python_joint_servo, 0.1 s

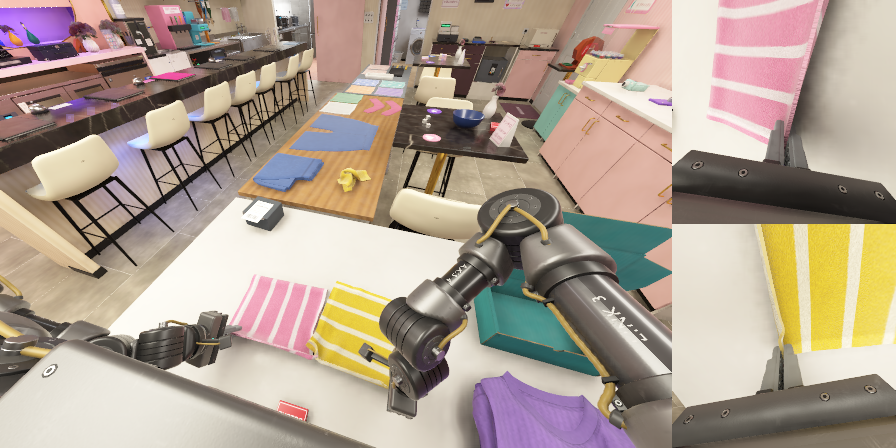R joints 86 -6 -128 133 -63 -28 -46, 259 -84 34, 0 1 -100, 100 -2 0, 3. L joints 34 79 -114 139 31 -47 -21, 279 352 22, 51 -15 -84, -86 -3 -52, 3. Torso joints 757. Base. Head 15 45. Camera 129 21 675, 68 18 -71, 26 -97 0
right.servo_j([1.506, -0.104, -2.232, 2.320, -1.099, -0.483, -0.798])
right.gripper.move(0.003)
left.servo_j([0.598, 1.377, -1.983, 2.420, 0.540, -0.814, -0.361])
left.gripper.move(0.003)
torso.move(0.757)
base.move(0.000, 0.000, 0.000)
head.move(0.264, 0.785)

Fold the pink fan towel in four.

right.servo_j([1.478, -0.127, -2.244, 2.328, -1.119, -0.510, -0.757])
right.gripper.move(0.000)
left.servo_j([0.396, 1.334, -1.954, 2.412, 0.878, -0.715, -0.636])
left.gripper.move(0.000)
